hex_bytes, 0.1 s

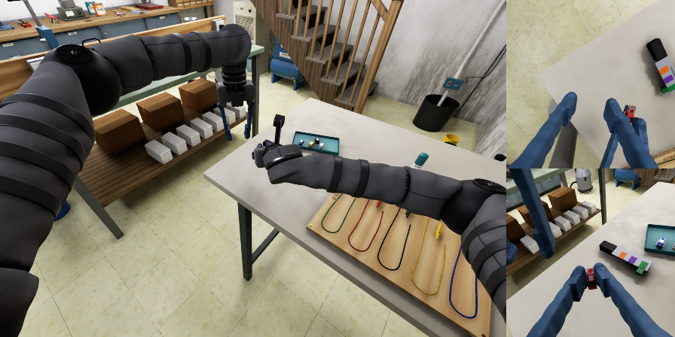R 37 451 562, -13 50 85, 99 -1 15, 10. L -48 411 588, 1 100 -3, 98 0 18, 40. Camera 551, 0 69 72, 100 0 0

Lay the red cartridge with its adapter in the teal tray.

81D92E86D7D980381AFF27FF7EC7FD800800800AC9
